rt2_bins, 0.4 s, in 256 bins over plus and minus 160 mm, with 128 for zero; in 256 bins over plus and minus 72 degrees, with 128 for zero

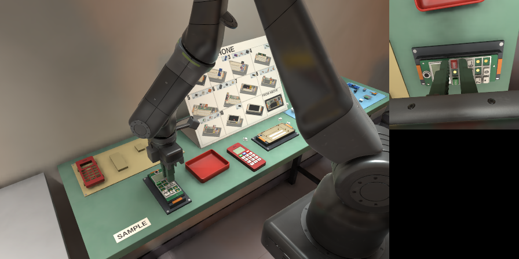R 427 233 48, 0 0 -100, -100 -3 0, 14. Base. Camera -87 442 594, 70 -41 -58, -53 -85 -4

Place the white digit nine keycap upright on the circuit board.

0 131 105 139 128 128 133 204 128 128 128
